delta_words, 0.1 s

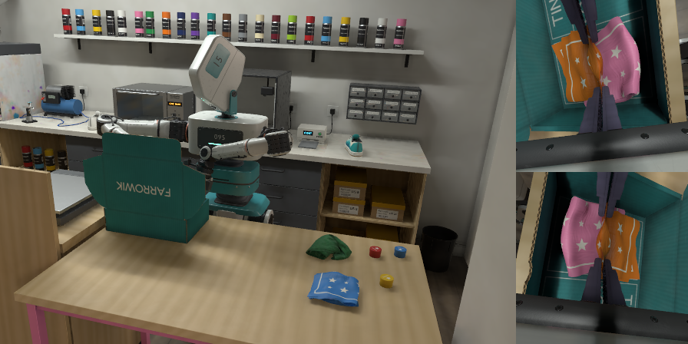R -350 697 1531, 33 88 -36, -25 -28 -93, 5. L -244 695 1511, -28 93 -22, 25 29 92, 3. Base. Camera 747, 1 32 95, 100 -4 0

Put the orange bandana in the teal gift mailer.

R right 3 down 1 away 7 tipaway 1 tipright 1 close 5 L right 3 away 7 tipaway 1 tipright 1 close 3 B500500500
